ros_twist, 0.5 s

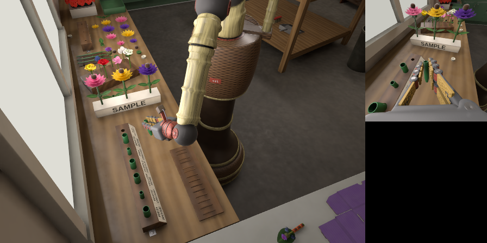R 596 -203 991, -45 -72 -52, -85 53 1, 15. Base. Camera 1239 149 1772, -65 -20 -73, -30 95 0

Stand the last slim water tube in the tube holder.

twist: {linear: {x: -0.016, y: -0.158, z: -0.007}, angular: {x: -0.57, y: 0.15, z: 0.97}}
gripper: {position: 0.010}
cmd_vel: {linear: {x: 0.000, y: 0.000}, angular: {z: 0.000}}
